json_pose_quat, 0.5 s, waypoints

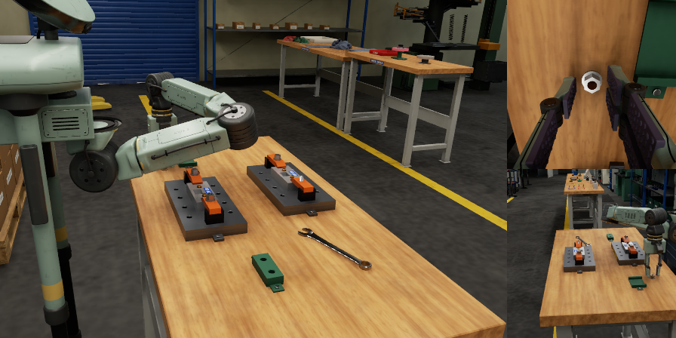R 428 276 30, 0 0 -100, 100 5 0, 33. Base. Camera 232 -1141 540, 31 88 -35, 95 -32 3
{"arm": {"position": [0.428, 0.276, 0.030], "rotation": [0.001, 0.691, 0.723, 0.001], "gripper": 0.033}, "base": [0.000, 0.000, 0.000]}

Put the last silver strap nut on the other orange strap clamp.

{"arm": {"position": [0.428, 0.276, 0.022], "gripper": 0.000}}
